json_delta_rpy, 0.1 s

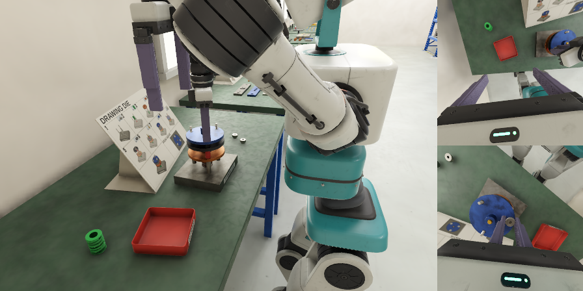R 392 -9 1018, 0 0 -100, -38 93 0, 25. L 366 238 1236, 0 0 -100, 0 -100 0, 128. Base. Camera 112 724 1394, 28 -84 -47, -96 -29 -5

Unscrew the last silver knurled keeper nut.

{"right": {"rotation": {"roll": -0.2, "pitch": 0.0, "yaw": 12.6}, "grip": 0.00}}
